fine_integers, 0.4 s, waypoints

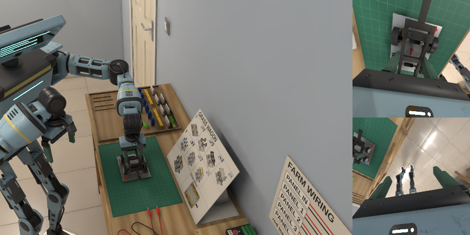R 458 -195 330, 0 0 -100, 0 -100 0, 110. L 555 133 60, 0 0 -100, -74 -67 -1, 55. Base. Camera 1216 -944 1220, -32 74 -59, 91 42 5
45834,-19545,33011,-31395,16,-27,11000,55546,13308,6037,-28698,12671,-40,5488,0,0,0

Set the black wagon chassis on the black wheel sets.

45845,-19555,33084,-31413,5,-11,11000,55465,13360,5584,-28698,12669,-43,4525,21,-4,-1
